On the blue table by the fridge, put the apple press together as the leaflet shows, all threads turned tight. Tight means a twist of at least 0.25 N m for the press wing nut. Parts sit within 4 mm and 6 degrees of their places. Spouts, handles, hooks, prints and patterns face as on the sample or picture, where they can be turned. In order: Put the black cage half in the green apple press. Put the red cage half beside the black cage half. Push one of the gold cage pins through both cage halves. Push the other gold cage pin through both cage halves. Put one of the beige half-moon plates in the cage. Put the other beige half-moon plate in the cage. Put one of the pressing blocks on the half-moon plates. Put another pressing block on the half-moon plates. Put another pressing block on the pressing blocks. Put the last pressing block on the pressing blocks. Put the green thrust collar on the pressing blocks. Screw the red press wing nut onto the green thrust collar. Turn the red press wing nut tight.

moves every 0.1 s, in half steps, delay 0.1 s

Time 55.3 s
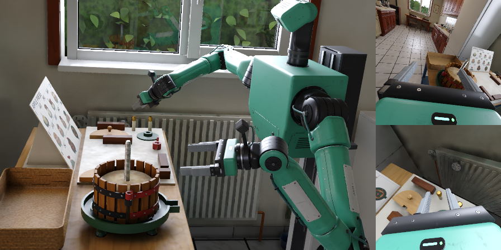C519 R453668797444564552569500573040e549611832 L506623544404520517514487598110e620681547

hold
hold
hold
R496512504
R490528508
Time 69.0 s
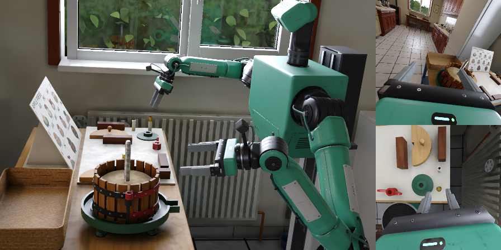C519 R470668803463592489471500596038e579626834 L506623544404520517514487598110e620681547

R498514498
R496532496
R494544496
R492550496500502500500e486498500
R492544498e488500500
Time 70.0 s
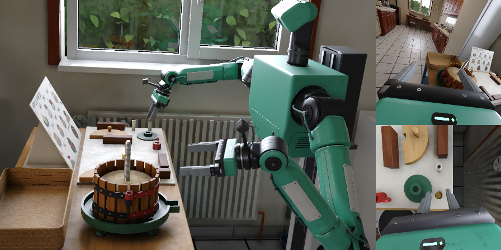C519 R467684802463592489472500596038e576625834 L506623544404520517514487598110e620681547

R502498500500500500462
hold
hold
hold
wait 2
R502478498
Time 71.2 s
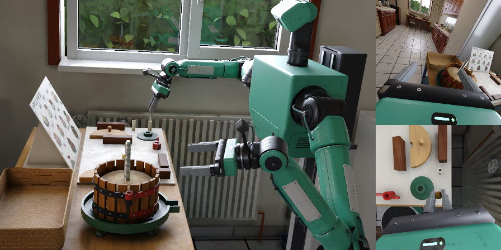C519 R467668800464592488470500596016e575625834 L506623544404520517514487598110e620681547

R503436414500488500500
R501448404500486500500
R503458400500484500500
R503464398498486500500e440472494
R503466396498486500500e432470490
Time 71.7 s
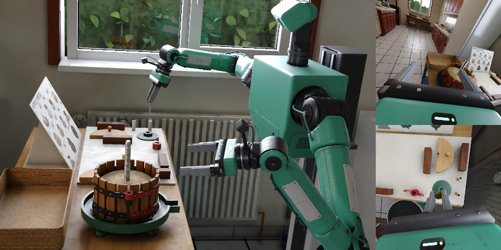C519 R467653776466593484459500591016e561617834 L506623544404520516514487598110e620681547

R503466396500484500500
R503470396500484500500
R503472396498484500500
R501472396498484500500
R503472396500484500500
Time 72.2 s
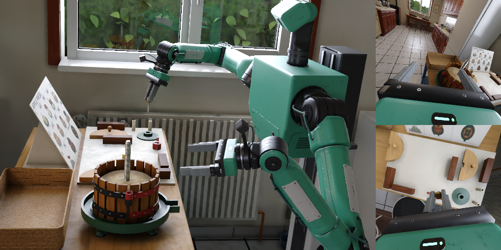C519 R467645747469593479446500584016e540605829 L506623544404520516514487598110e620681547

R503472394500484500500
R503472394498486500500e420438449
R503474396498486500500
R503472398500484502500
R503474396500484502500
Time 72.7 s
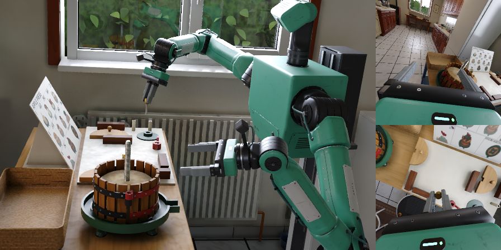C519 R467638717472593475434501575016e518589814 L506623544404520516514487598110e620681547

R503474396498484500500e430454426
R503474396498484500500e436452422
R503472398498486500500e441456416
R503472398500486500500e445462414
R503474398500484500500e449466410
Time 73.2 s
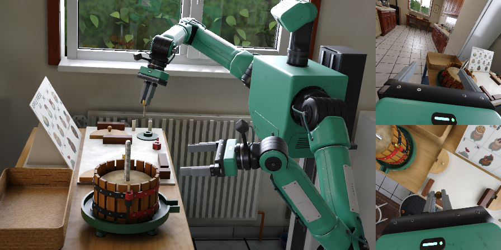C519 R468631688476593471424501565016e501576792 L506623544404520516514487598110e620681547

R503472396498484502500e455470411
R503472398498484502500e461474409
R503474398498484500500e465478407
R503474398498486500500
R503474398500486502500
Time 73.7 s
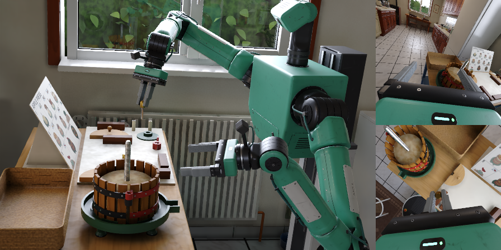C519 R468624659481593468415501553016e490569766 L506623544404520516514487598110e620681547

R503474398500484500500
R503472400498484500500
R503474400498484502500
R503474400498484502500e495492400
R503474398498486500500e499496398
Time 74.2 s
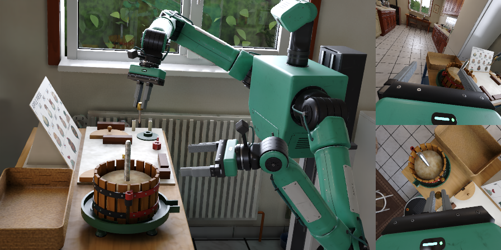C519 R469618630486593465408501539016e486567739 L506624544404520516514487598110e620681547

R503474398498486500500
R503480398500484502500
R501488398500484502500
R503494398498486500500
R503506398498486500500
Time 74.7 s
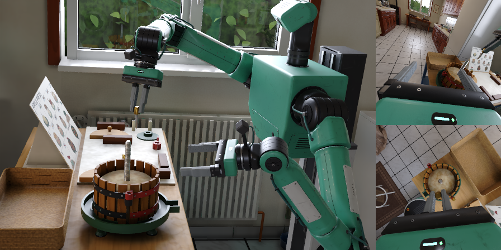C519 R469613600492593464403501525016e488570709 L506624544404520516514487598110e620681547

R503520400498484502500
R503538408498486502500
R501558418498488502500
R500576438498490502500
R501588456498494502500
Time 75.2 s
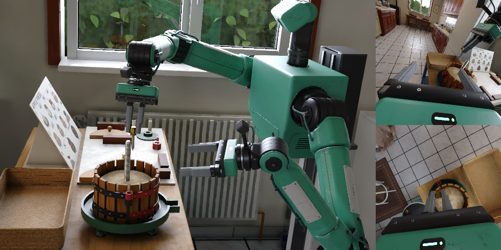C519 R470624574497593463401501512016e495582684 L506624544404520517514487598110e620681547

R501586474500496502500
R500576488
R500556496
R502534502
R502516504
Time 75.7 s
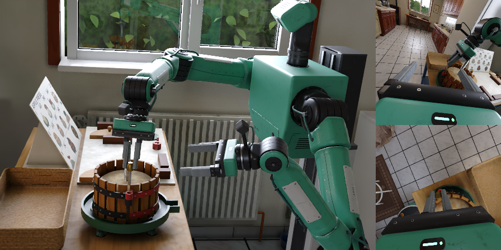C519 R470644568497593463400500510016e496593679 L506624544404520517514487598110e620681547

hold
hold
hold
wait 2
R502496506
R502496508
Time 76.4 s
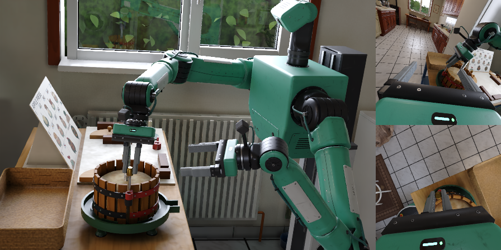C519 R470645568497593463400500510016e495593680 L506624544404520517514487598110e620681547

hold
hold
hold
R502504502498500498500
R502510502
R500512504
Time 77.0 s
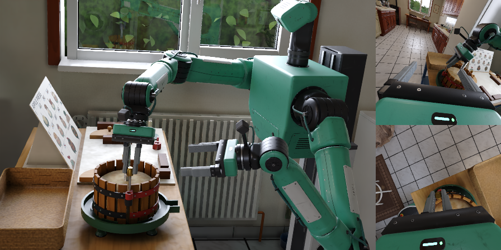C519 R470647569497592462400501510016e495594680 L506624544404520517514487598110e620681547

R502510504
R502510502
R502512502
R502518502
R502524504
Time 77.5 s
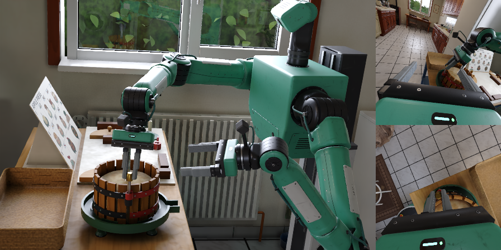C519 R469651568497592462400501510016e494596680 L506624544404520517514487598110e620681547

R502528504
R502526504
R502522502
R502518502
R502514504
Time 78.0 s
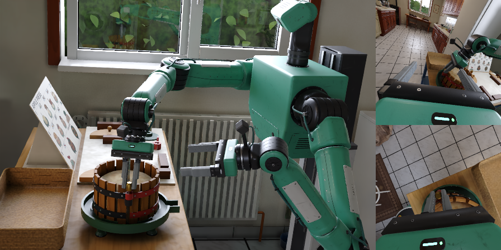C519 R469658568497592462400501510016e494600680 L506624544404520517514487598110e620681547

R502508504
R502502504
hold
R502500502
hold
R502500502500500500514
hold
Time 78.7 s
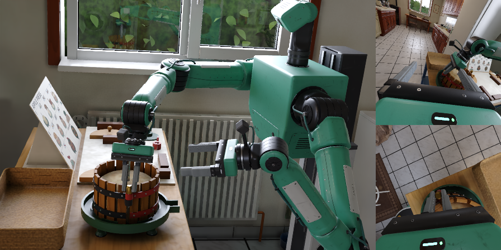C519 R469660569497592462400501510016e494601680 L506624544404520517514487598110e620681547

hold
hold
R502492504
R502476508
R502458512
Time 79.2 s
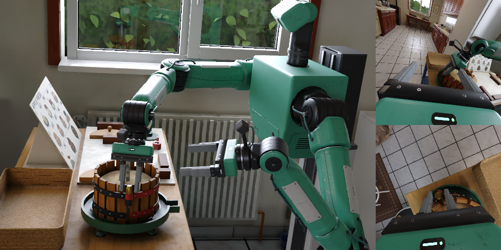C519 R469658569497592462400501510030e494600681 L506624544404520517514487598110e620681547

R501436518e498462512
R501418526e495450522
R499410540498498500500
R494412554494498500503
R486422568492498500500
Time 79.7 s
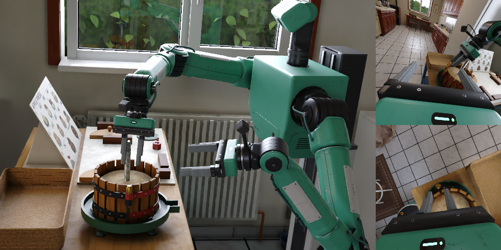C519 R469637577497592460400501509030e490587691 L506624544404520517514487598110e620681547

R479438581490496500505
R475458591488494500500
R473476597488494500500
R471494599488496498500
R471506599486496498504
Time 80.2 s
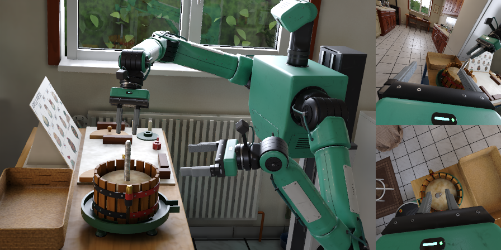C519 R461627602499587450400502505035e481584721 L506623544404520517514487598110e620681547

R471514599486494500500
R471518597488494500500e493532606
R471524597488494500500
R471528595488494500500
R471534593486496500500
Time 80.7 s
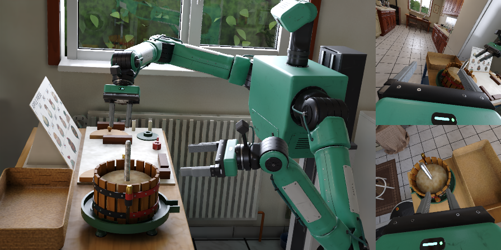C519 R453633628502580439400502499039e479594751 L506624544404520517514487598110e620681547

R473538593486496500503
R473540591488496500500
R473544589488496500500
R473548587488494500500
R475552585488494500500e528544565
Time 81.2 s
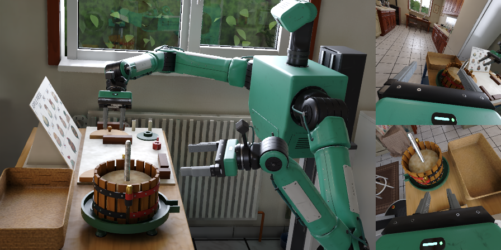C519 R445645653505571430400501495042e485609775 L506623544404520517514487598110e620681547

R475556583488496500500e528542557
R475558579488496502500e528550549
R478564573490496500500
R478570567490496500500
R484572550492498500500
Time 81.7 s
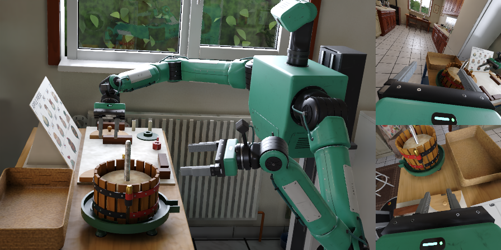C519 R438663674508564423400500491042e493622788 L506623544404520517514487598110e620681547

R489566532494498500500
R496552512
R500534498
R502514496
R502504500
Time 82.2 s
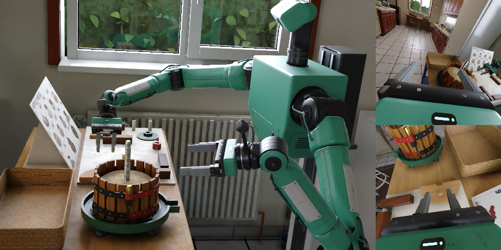C519 R436676678508561422401500490042e495629788 L506624544404520517514487598110e620681547

hold
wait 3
R502498498
hold
hold
hold
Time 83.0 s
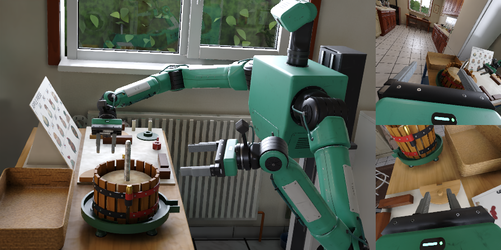C519 R436676677508562422401500490042e494629788 L506623544404520517514487598110e620681547

R502512492498500502500
R503528484
R501542478500498500500
R501546476500498500500
R505540478
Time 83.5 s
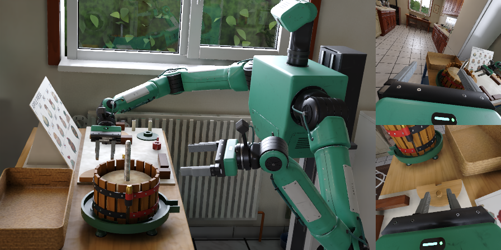C519 R436684673509561421401500489042e493634784 L506624544404520517514487598110e620681547

R505530484
R502520490
R502514494
hold
hold
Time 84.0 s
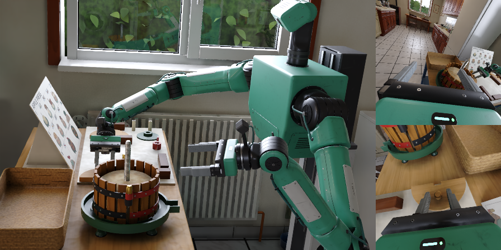C519 R436690670509561421401500489042e493637781 L506623544404520517514487598110e620681547

R502498502500500500460
R502498502500500500460
R502498500500500500466
hold
hold
hold
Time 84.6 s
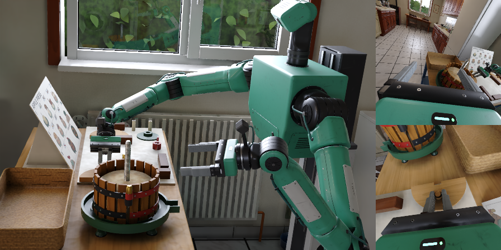C519 R436690670509561421401500489018e493637781 L506623544404520517514487598110e620681547

R502478500
R504456498e496476506
R506432494500504500500e494462510
R512416486498510500500e496456514
R521408475498516500500
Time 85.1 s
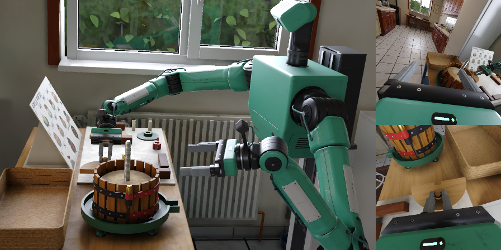C519 R437677668506561421400500493018e492630784 L506623544404520517514487598110e620681547

R529404465500522500500
R535410457500526500500
R538416451498530500500
R542424447498532500500
R542430447500532500500
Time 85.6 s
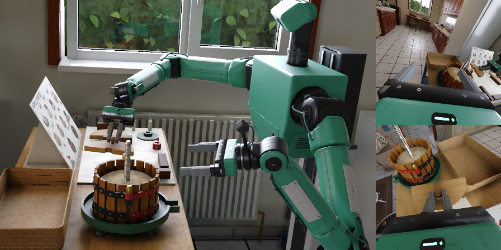C519 R446654656485561422402499518018e490611785 L506623544404520517514487598110e620681547

R544436447500534498500e481440461
R544440447500534498500e479468455
R544444447500536500500e476482443
R544444445498538500500e472486429
R546448443498538500500e471484415
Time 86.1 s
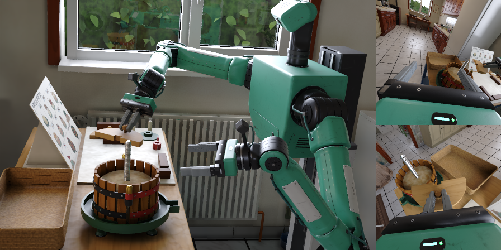C519 R459638640461561431413500549018e484600771 L506623544404520517514487598110e620681547

R546454445498538500500e473478407
R546460447500538500500e477474395
R548464447500536500500e484470387
R548470447500536500500e490468384
R548472447498536500500e498472378
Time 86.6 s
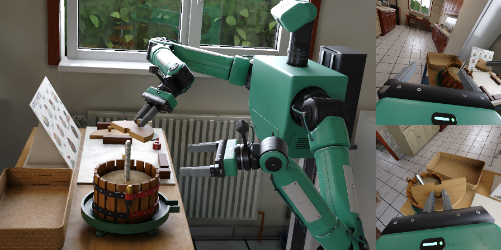C519 R471628625440561449436500576018e478592742 L506624544404520516514487598110e620681547

R548480447498536500500e508472372
R546486449500536500500e516478372
R542498449500538500500e522490373
R536512447500536500500
R520538449500532502500
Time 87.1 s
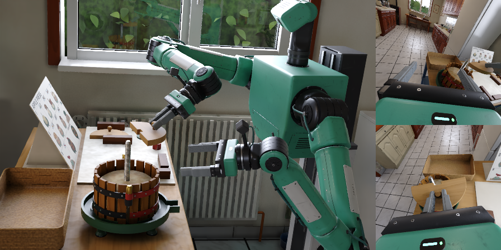C519 R483627609426562473466500594018e483588708 L506624544404520516514487598110e620681547

R501564454500528502500
R487576468500520500500
R477572481498512500500
R476556491
R484538499
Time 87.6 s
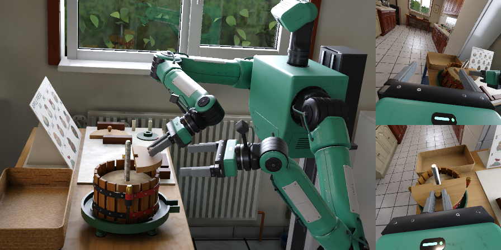C519 R479645601422561486483500598018e487599694 L506624544404520517514487598110e620681547

R492518502500500500500
R498504502
hold
hold
hold
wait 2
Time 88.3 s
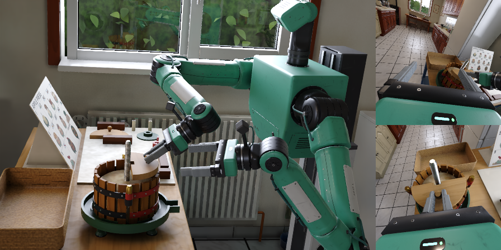C519 R478648600422561486483500598018e486600694 L506624544404520517514487598110e620681547

R502496504
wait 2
R494502502
R488510502
R490514502
R498514502
R502516502
